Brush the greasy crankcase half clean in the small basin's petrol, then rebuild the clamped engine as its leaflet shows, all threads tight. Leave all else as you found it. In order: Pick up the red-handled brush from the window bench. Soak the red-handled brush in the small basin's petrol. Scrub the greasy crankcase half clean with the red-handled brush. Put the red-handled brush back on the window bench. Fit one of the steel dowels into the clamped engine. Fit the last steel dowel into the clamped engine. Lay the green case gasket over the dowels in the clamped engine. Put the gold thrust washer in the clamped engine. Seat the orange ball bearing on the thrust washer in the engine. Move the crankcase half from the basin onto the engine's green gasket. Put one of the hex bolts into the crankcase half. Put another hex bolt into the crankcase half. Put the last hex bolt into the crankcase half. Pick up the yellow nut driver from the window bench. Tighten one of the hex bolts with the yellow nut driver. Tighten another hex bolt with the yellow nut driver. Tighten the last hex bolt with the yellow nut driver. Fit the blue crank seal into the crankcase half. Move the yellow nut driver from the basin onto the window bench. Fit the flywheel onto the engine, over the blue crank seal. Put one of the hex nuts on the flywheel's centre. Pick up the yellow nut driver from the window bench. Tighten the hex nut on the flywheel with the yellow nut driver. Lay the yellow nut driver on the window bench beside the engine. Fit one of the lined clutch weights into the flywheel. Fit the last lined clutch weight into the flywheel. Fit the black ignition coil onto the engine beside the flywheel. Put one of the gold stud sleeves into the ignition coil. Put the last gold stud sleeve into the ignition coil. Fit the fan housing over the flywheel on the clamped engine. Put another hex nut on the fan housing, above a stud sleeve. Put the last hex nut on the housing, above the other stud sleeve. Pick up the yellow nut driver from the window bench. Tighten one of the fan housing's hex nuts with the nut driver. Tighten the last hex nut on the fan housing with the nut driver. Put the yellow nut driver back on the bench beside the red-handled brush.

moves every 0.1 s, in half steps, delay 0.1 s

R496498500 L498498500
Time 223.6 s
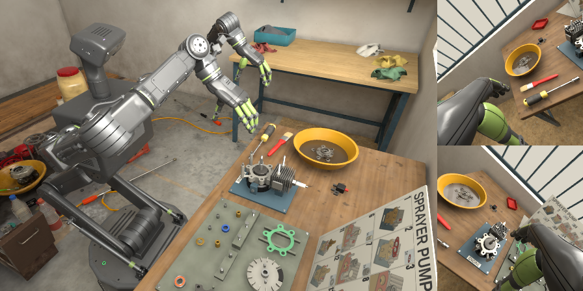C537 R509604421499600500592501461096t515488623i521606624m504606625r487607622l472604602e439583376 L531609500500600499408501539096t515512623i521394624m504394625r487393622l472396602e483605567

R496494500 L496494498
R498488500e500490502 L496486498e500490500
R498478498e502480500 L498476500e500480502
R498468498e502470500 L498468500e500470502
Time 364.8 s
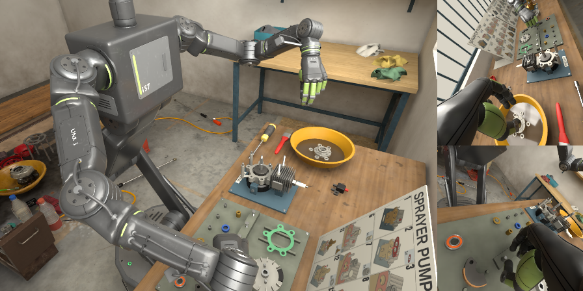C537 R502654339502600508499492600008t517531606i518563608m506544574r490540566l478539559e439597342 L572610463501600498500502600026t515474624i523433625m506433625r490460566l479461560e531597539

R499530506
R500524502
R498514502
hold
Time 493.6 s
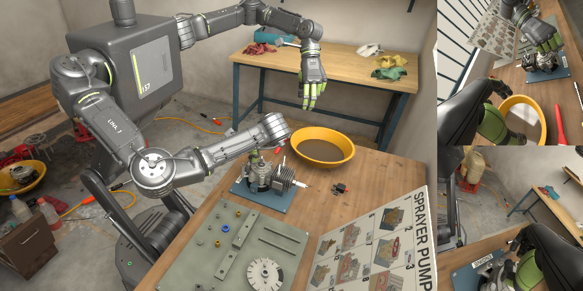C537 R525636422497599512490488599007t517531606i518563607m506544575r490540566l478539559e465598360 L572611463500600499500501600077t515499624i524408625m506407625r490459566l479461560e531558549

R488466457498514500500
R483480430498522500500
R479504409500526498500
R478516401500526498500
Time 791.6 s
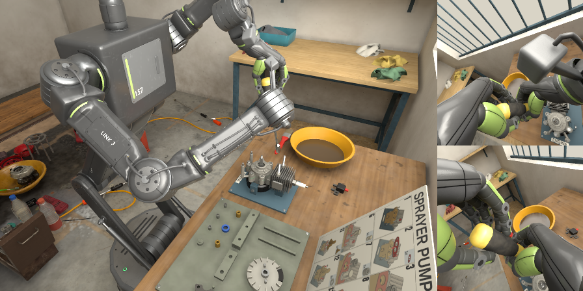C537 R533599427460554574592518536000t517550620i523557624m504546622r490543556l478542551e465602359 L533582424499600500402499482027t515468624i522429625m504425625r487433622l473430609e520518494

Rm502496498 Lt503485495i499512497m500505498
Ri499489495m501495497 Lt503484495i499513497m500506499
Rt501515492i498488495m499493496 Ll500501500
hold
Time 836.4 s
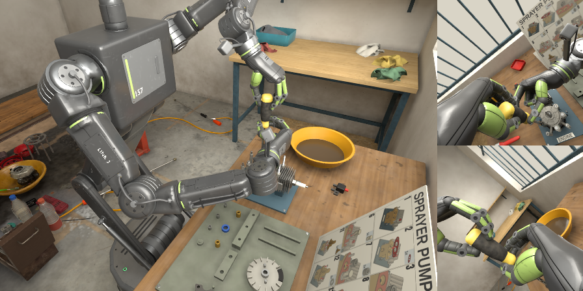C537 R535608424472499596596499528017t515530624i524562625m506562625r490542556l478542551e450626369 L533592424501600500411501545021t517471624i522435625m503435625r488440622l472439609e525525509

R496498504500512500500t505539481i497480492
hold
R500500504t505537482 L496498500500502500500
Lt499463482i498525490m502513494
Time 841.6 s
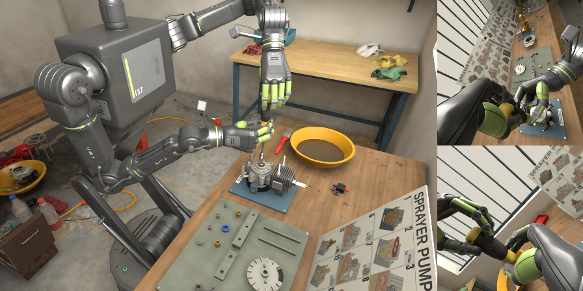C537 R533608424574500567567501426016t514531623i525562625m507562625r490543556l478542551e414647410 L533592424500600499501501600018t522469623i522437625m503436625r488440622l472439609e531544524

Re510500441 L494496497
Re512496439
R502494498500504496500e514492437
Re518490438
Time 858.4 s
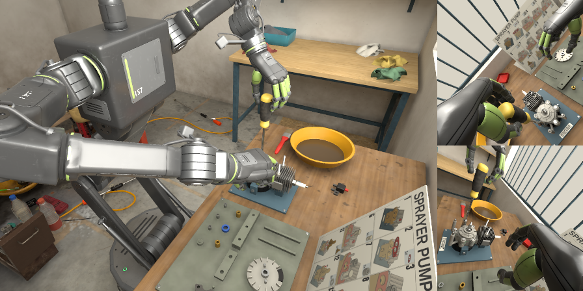C537 R519613371518594530584470544045t515517624i524577625m507577625r490540566l479539560e422553327 L533592424501600500431501573037t515480624i521428625m504428625r488427622l473423610e526528517

Lt500497500i500504500m500505500r500506500l500503500
Lt500497500i500504500m500505500r500506500l500504500
Lt500497500i500504500m500505500r500506500
Lt500496500i500504500m500503500r500506500l500504500
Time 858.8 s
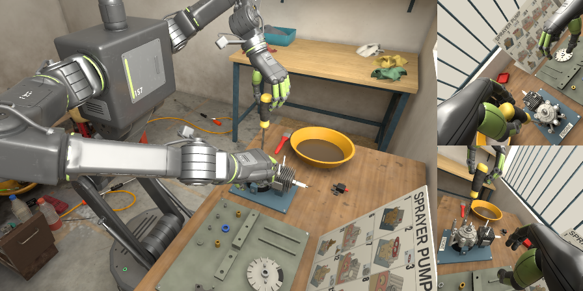C537 R520613371518594530584470544045t515517624i524577625m507577625r490540566l479539560e422553327 L533592424501600500431501573028t515476624i521433625m504434625r488435622l472428610e526528517

Lt500501500i500505500m500500499r500506500l500505500
Lt500498500i500501500m500502499r500503500l500509500
Lt501487497i499505498m500505498
Lt502475493i499509497m500507498
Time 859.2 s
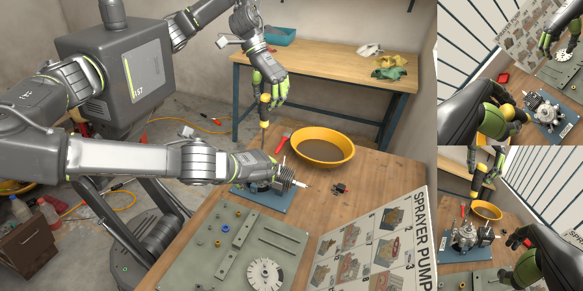C537 R519613371518594530584470544045t515517624i524577625m507577625r490540566l479539560e422553327 L533592423501600500431501573026t515477625i521436626m504435625r488442622l472434610e526528517

Lt502471490i499513495m500508497
Lt502473491i500514495m500509497
Li500516495m500511496r500501500l500502500
hold
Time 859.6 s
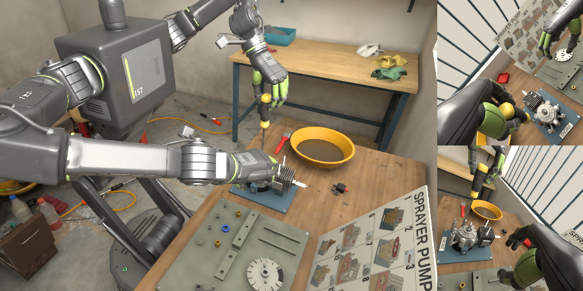C537 R520613371518594530584470544045t515517624i524577625m507577625r490540566l479539560e422553327 L533592423501600500431501573022t516473624i521436625m504435625r488442622l472439610e526528517

Lm501511496
hold
L500496502
L498490502
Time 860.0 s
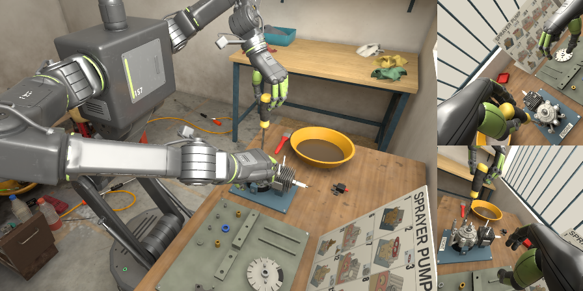C537 R519613371518594530584470544045t515517624i524577625m507577625r490540566l479539560e422553327 L533592423501600500431501573022t516473624i522436625m504436625r488442622l472441610e526528517

L498482502
L498474502
L498472502
L498482502
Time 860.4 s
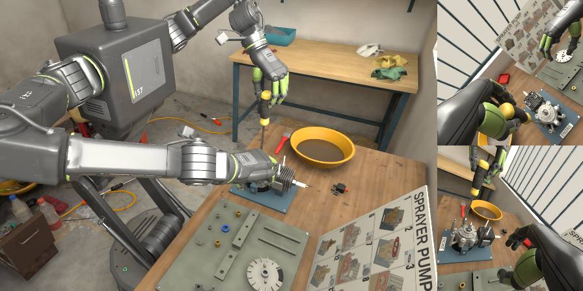C537 R520613371518594530584470544045t515517624i524577625m507577625r490540566l479539560e422553327 L533589423501600500431501573022t515473624i522436625m504436625r488443622l472441610e525527518

hold
hold
hold
L498498502500502500500
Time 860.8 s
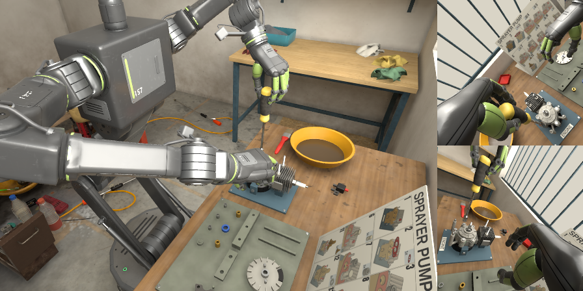C537 R520613371518594530584470544045t515517624i524577625m507577625r490540566l479539560e422553327 L533587423501600500431501573022t515473624i522436625m504436625r488443622l472441610e524526518

L492498499500516500500
L484498496500530500500
L482498496498536500500
L483498494498538500500
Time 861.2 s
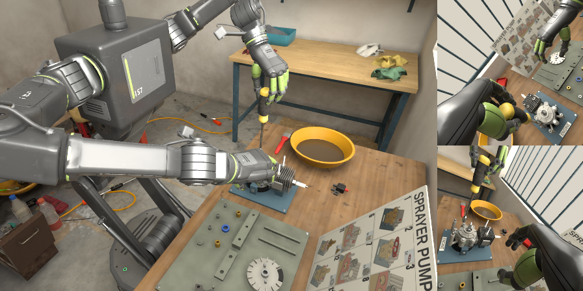C537 R519613371518594530584470544045t515517624i524577625m507577625r490540566l479539560e422553327 L531588423501600500440500580022t515473624i522436625m504436625r488443622l472441610e525528519

L483498494500538500500
L481498494500538500500e506514503
L481498494500536500500
L482498496500536500500
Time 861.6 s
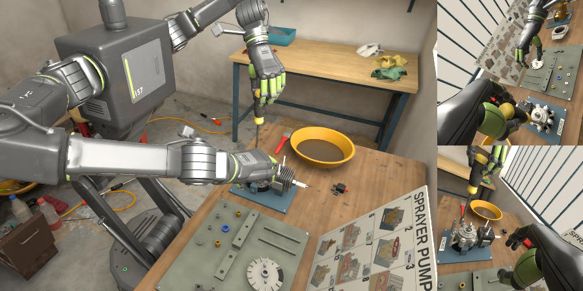C537 R520613371518594530584470544045t515517624i524577625m507577625r490540566l479539560e422553327 L527588421501600500466501594022t515473624i522436625m504436625r488443622l472441610e527532521

L482498496498538500500
L483498494498538500500
L483498494500536500500
L482498496500534500500
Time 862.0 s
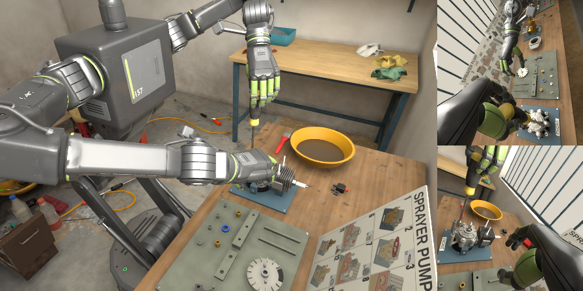C537 R520613371518594530584470544045t515517624i524577625m507577625r490540566l479539560e422553327 L524588419501600499494501600022t515473624i522436625m504436626r488443622l472441610e529537520

L488498499500522500500
hold
L498498502
hold
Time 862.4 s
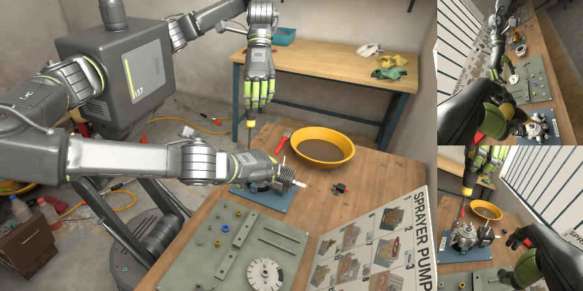C537 R520613371518594530584470544045t515517624i524577625m507577625r490540566l479539560e422553327 L521588419501600500511500599022t515473624i522436625m504436626r488443622l472441610e531540518

hold
L500500502500506500500e502502500
L502502504498510500500e502506498
L502504504500512500500
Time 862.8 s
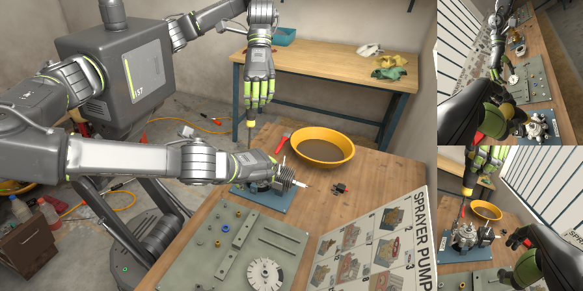C537 R519613371518594530584470544045t515517624i524577625m507577625r490540566l479539560e422553327 L521588419501600499513500599022t515473624i522436625m504436626r488443622l472441610e531540518

L502502504500512500500
L500502504500512500500
L498502504500510500500
L498500502500506500500
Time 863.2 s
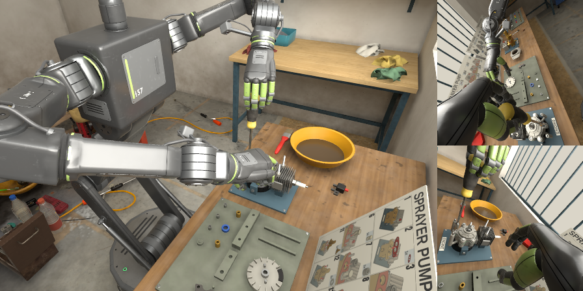C537 R520613371518594530584470544045t515517624i524577625m507577625r490540566l479539560e422553327 L522589419501600499522500598022t515473624i522436625m504436626r488443622l472441610e532542518

hold
hold
L498498502500506500500
L498500504498512500500
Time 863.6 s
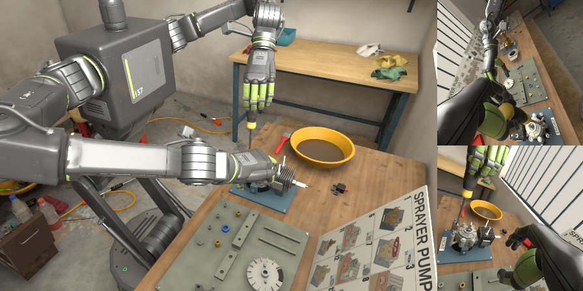C537 R520613371518594530584470544045t515517624i524577625m507577625r490540566l479539560e422553327 L522590419501600499524500597022t515473624i522436625m504436626r488443622l472441610e532543518

L500502502498512500500
L500500502500512500500
L498500502500514500500
L498500502500512500500
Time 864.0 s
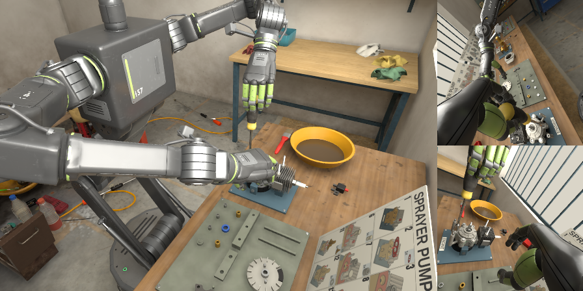C537 R520613371518594530584470544045t515517624i524577625m507577625r490540566l479539560e422553327 L522590419501600499533501594022t515473624i522436625m504436626r488443622l472441610e533545517

L498500504500512500500
L498500504500512500500i498515495m500512495
L498500502500508500500
hold
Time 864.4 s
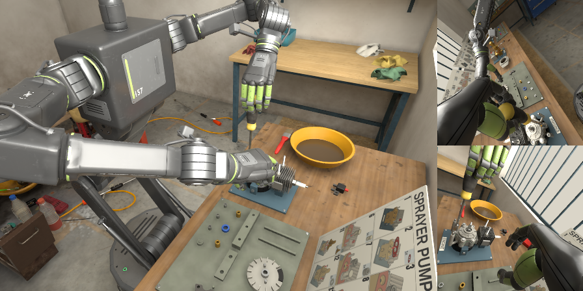C537 R520613371518594530584470544045t515517624i524577625m507577625r490540566l479539560e422553327 L522591419500600499542501591022t515473624i521436625m504436625r488443622l472441610e534548516

hold
hold
L500498502500526500500t504463484i500521492m502515494e506508484
L500498504500556500500t504461482i500522491m502515493
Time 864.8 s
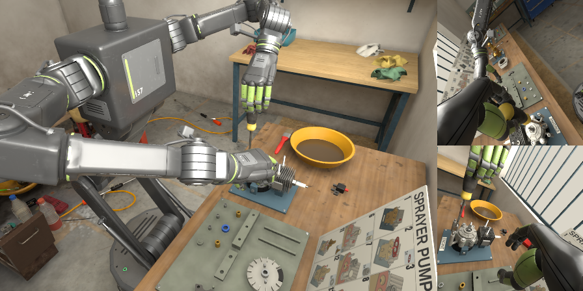C537 R520613371518594530584470544045t515517624i524577625m507577625r490540566l479539560e422553327 L522591419500600499543501590022t515473624i520436625m503436625r488443622l472441610e534548515

L500500502500580500500t504459481i499524490m501518493r500502500l500501500
L498500502500598500500e510528419
L498502504500604500500
L498500504500602500500e496510403
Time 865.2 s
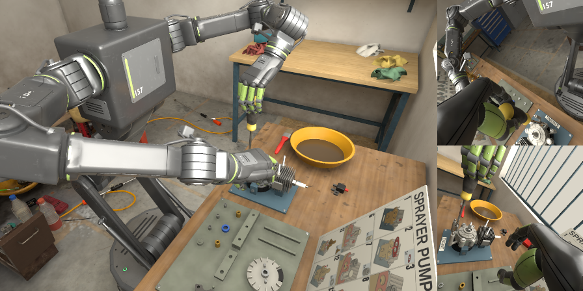C537 R520613371518594530584470544045t515517624i524577625m507577625r490540566l479539560e422553327 L522591420500600499585500552021t516473624i517436625m504436626r488444622l472441610e537553503

L498500504500588500500
L498500504500568500500
L500500504502538498500
L500498504502514498500t502459481i503525490
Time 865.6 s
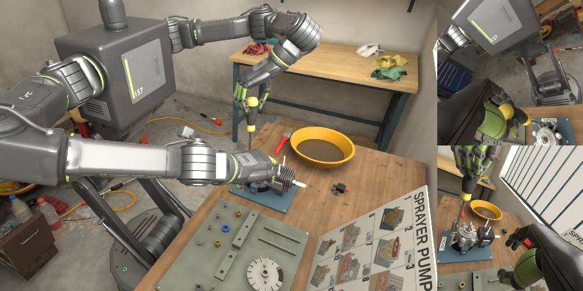C537 R519613371518594530584470544045t515517624i524577625m507577625r490540566l479539560e422553327 L522592420499600499599501489021t516473624i517436625m503437626r488444622l472442610e536555486

L500498504500502500500
hold
Lt500468488i504521493m502513494
Lt500489497i502507498m501505498
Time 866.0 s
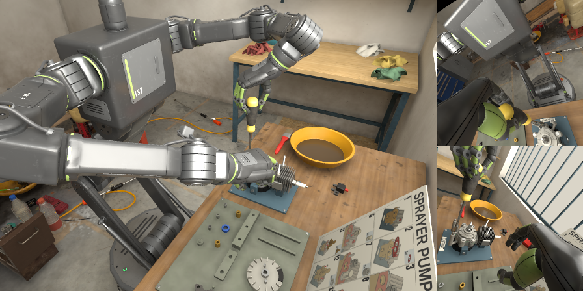C537 R520613371518594530584470544045t515517624i524577625m507577625r490540566l479539560e422553327 L522592420499600500599501483021t516473624i515436625m503437626r488444622l472442610e535556484

Lt500501500i499499500m500499500r500499500l500499500
Lt500503500i498497500m499497500r500496500l500496500
Lt500504500i498495500m500495500r500494500l500494500
Lt500512499i500486499m500486499r500482500l500484500
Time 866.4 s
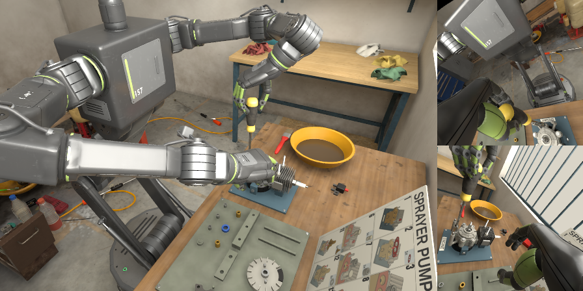C537 R519613371518594530584470544045t515517624i524577625m507577625r490540566l479539560e422553327 L522592420499600500599500483026t516476624i516434625m503435626r488443622l472440610e535556484

Lt499509500i502490500m501489499l500484500
Lt499505500i504494500
Lt499500500r500494500l500494499
Li503500500
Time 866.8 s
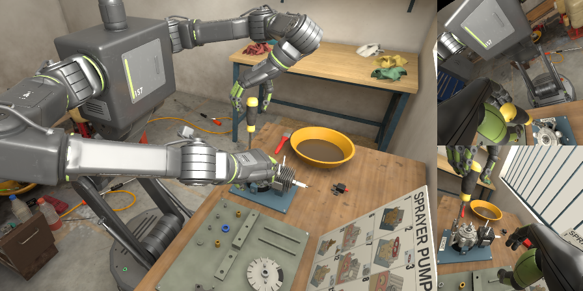C537 R519613371518594530584470544045t515517624i524577625m507577625r490540566l479539560e422553327 L522592420499600500599501483048t515485624i517423625m503422625r488426622l472423610e535555484

Lt500499500i502500500
L500498504500494500500
L500498504500484500500e501492512
L498500504500458498500
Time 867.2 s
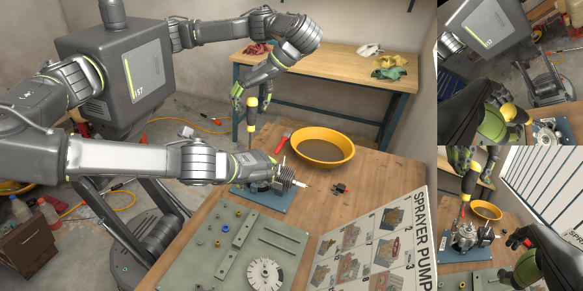C537 R519613371518594530584470544045t515517624i524577625m507577625r490540566l479539560e422553327 L522592420499600500599501485047t515484624i521423625m504422625r488422622l472420609e535556485

L498500504500430498500
L499498506500412500500e508494583
L499498506500402500500
L498498504500396500500
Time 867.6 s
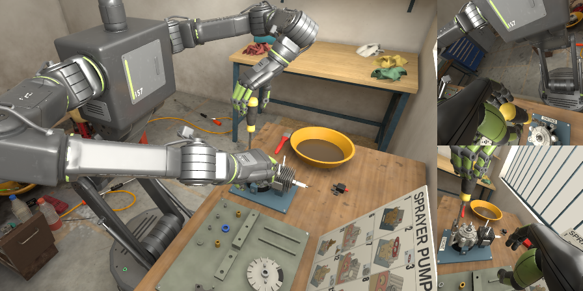C537 R519613371518594530584470544045t515517624i524577625m507577625r490540566l479539560e422553327 L522592420501600500597499523047t515484624i521423625m504422625r488422622l472420609e537554497

L498500502498396500500e487472583
L498500500498402500500
L498498500498408500500e477446550
L498498500498414500500e472434533
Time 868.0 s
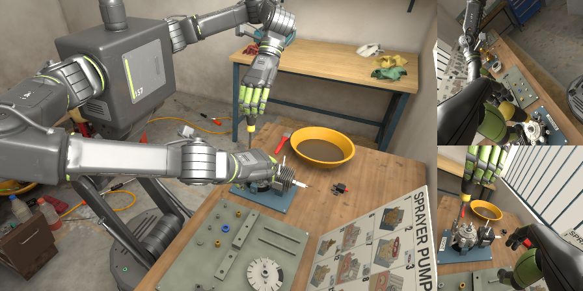C537 R520613371518594530584470544045t515517624i524577625m507577625r490540566l479539560e422553327 L522593420501600501545499589047t515484624i521423625m504422625r488422622l472420609e534548515

L498498500498420500500
L498498502500424500500
L498498502500424500500e472434481
L498498500500424500500
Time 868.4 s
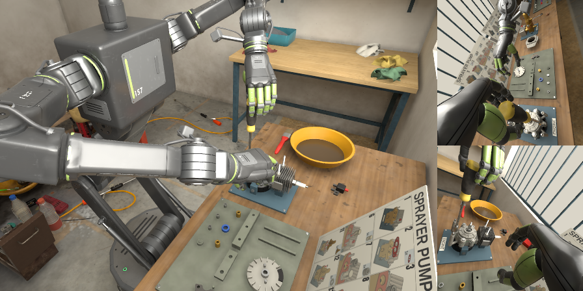C537 R519613371518594530584470544045t515517624i524577625m507577625r490540566l479539560e422553327 L522593420500600500485500599047t515484624i521423625m504422625r488422622l472420609e528534519

L500498500500420500500e489466455
L500498500500408500500e496480437
L500498500500400500500
L500498500500396500500
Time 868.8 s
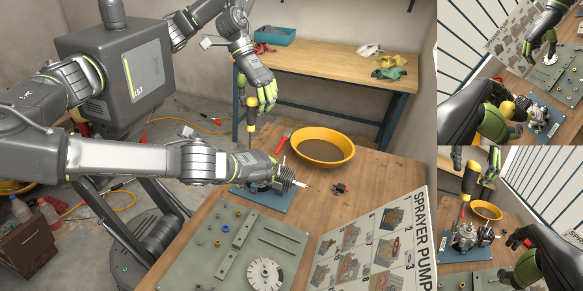C537 R519613371518594530584470544045t515517624i524577625m507577625r490540566l479539560e422553327 L522593419500600500429500571047t515484624i521423625m504422625r488422622l472420609e525524510

L500498500502396500500e464462396
L500498500502396500500
L500496502502396500500
L500498504502396500500e473498413
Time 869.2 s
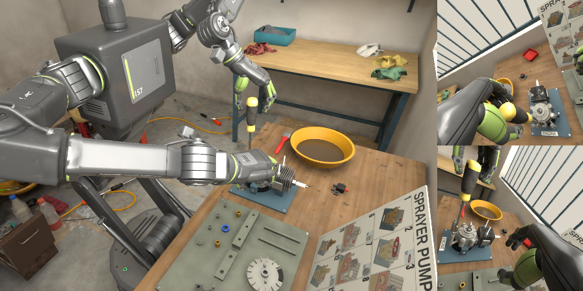C537 R519613371518594530584470544045t515517624i524577625m507577625r490540566l479539560e422553327 L523592419500600499400500500047t515484624i521423625m504422625r488422622l472420609e518517489

L501500506502396500500
L500500504500398500500
L500500504500404500500
L498498504500420500500
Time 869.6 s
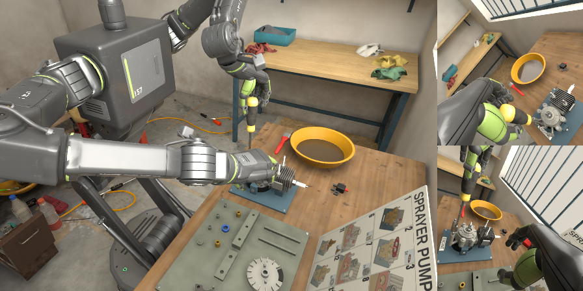C537 R520613371518594530584470544045t515517624i524577625m507577625r490540566l479539560e422553327 L523593419501600499430500429047t515484624i521423625m504422625r488422622l472420609e514518472

L498498504500444500500
L500498504500474500500
L500498504
hold
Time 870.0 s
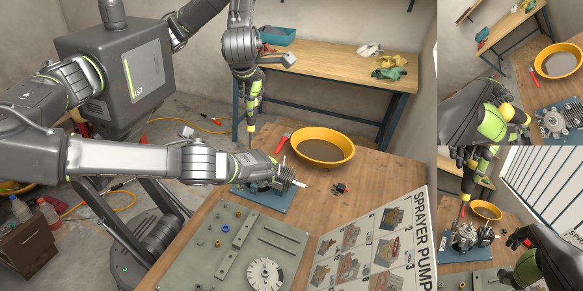C537 R520613371518594530584470544045t515517624i524577625m507577625r490540566l479539560e422553327 L523593419501600500467500406047t515484624i521423625m504422625r488422622l472420609e513522467

hold
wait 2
L500498504
L499498506
hold
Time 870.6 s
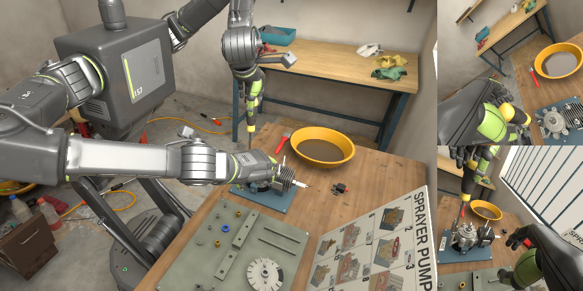C537 R519613371518594530584470544045t515517624i524577625m507577625r490540566l479539560e422553327 L523593419501600500466500406047t515484624i521423625m504422625r488422622l472420609e513522467

hold
L498498500t500496500i500503500m500503500r500504500l501505500
L498498498500504500500t500495500i500505500m500505500r500505500l501506500
L498498498500534502500t500495500m500505500r500506500l500506500
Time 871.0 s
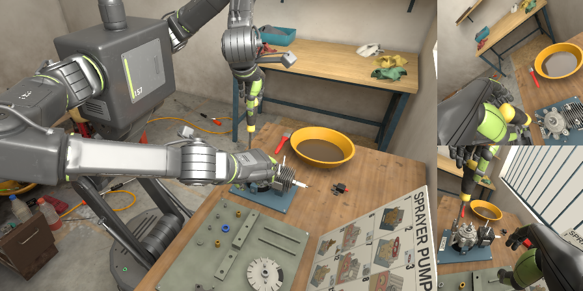C537 R519613371518594530584470544045t515517624i524577625m507577625r490540566l479539560e422553327 L523592419501600500466500406045t515483624i521423625m504423625r488423622l472421609e513522467

L498498502500566502500t500496500i500505500m500505500r500506500l500506500
L498498504500586500500t500497500i500504500m500505500r500506500l500505500
L496498504500594500500t500497500i500504500m500505500r500506500l500505500
L496498502500598500500t500496500i500504500m500505500r500506500l500505500e514488556
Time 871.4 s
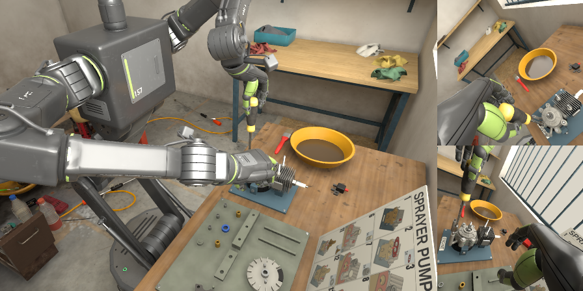C537 R519613371518594530584470544045t515517624i524577625m507577625r490540566l479539560e422553327 L523593419500600500430500429033t515478624i521430625m504430625r488431622l473430609e514519472

L498498502500598500500t500499500i500504500m500505500r500506500l500505500
L496500502500598500500t499501500i500504500m501500500r500506500l500505500
L496500502500598500500i500505500r500506499l500505500e530512583
L496500504500598502500i500505500r500506499l500505500
